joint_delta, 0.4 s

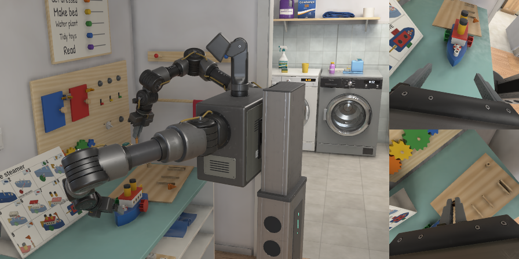R joints 117 15 -116 96 -70 -1 3, 625 -156 260, 42 -10 -90, -24 -97 0, 7. L joints 90 70 -122 114 -17 18 -123, 453 277 105, 20 -76 -62, -97 -25 0, 101. Torso joints 640. Base. Camera -526 1385 792, 46 -85 -26, -88 -48 -2

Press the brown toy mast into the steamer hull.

R505413543542509499524493 B500500500
